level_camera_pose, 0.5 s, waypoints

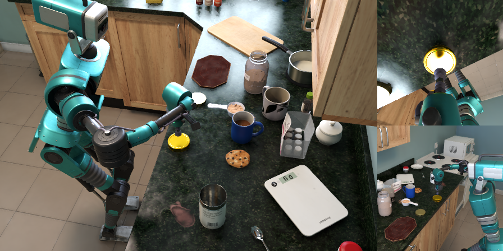R -63 959 889, 0 100 0, -53 0 -85, 40. Camera 1012, -2 72 70, 100 3 0
R484740472500600500447500415040

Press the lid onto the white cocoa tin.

R484748471500600500447500415000
